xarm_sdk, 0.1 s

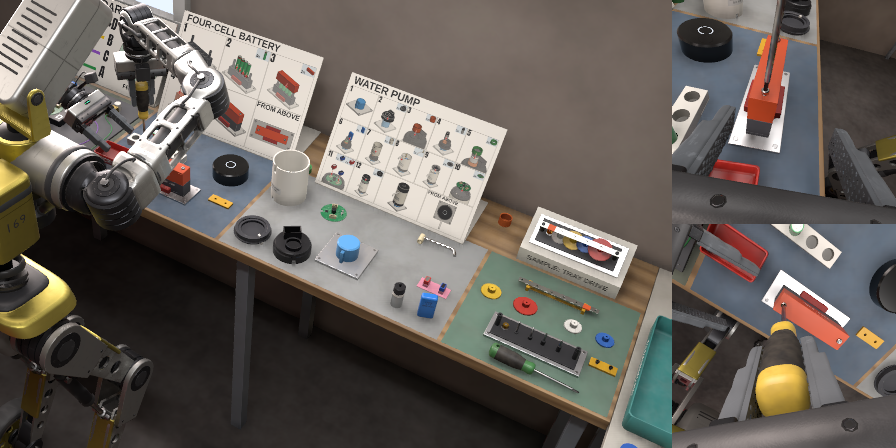R 433 55 241, 0 -1 -100, 78 -62 1, 29. L 406 121 113, 7 -89 -45, -100 -8 0, 80. Base. Camera -790 -1109 1381, 67 33 -67, 53 -84 11
right.set_servo_cartesian([432.9, 54.9, 240.9, 179.6, 0.2, 51.5])
right.set_gripper_position(226)
left.set_servo_cartesian([406.1, 121.0, 112.7, -179.8, -62.9, -85.6])
left.set_gripper_position(617)
base.move(0.0, 0.0, 0.0)

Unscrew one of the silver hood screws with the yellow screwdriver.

right.set_servo_cartesian([434.0, 54.5, 237.9, 180.2, -0.2, 81.8])
right.set_gripper_position(2)
left.set_servo_cartesian([406.3, 121.1, 112.7, -179.9, -62.9, -85.6])
base.move(-0.1, 0.0, 0.0)
